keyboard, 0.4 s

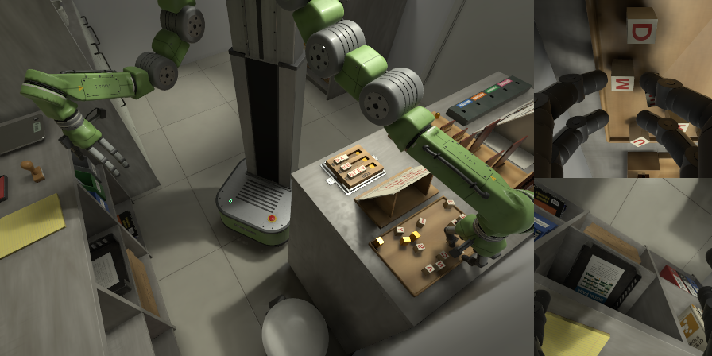R -521 617 540, 0 100 0, 89 0 -45, 126, tips 18 -74 147, 18 74 147, -18 74 147, -18 -74 147. L 486 695 282, 23 96 13, -47 -1 88, 25, tips 18 20 147, 18 -20 147, -18 -20 146, -18 20 147. Base. Camera 736, -3 80 60, 100 4 0

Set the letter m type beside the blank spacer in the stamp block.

L> f1 x12 thumb 0 -6 0 index 0 6 0 middle 0 4 0 ring 0 -5 0
